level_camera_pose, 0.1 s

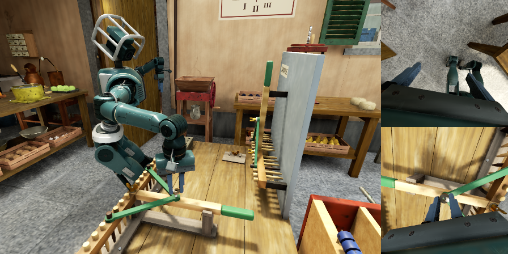R -48 408 505, 0 100 0, -98 0 -21, 22. L -234 293 1541, 0 100 0, 28 0 -96, 110. Base. Camera 571, 0 37 93, 100 1 0
R488602376500600500402500479022 L442573635500600500528500404110 B500500500

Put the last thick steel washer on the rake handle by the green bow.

R488602377500600500402500479000
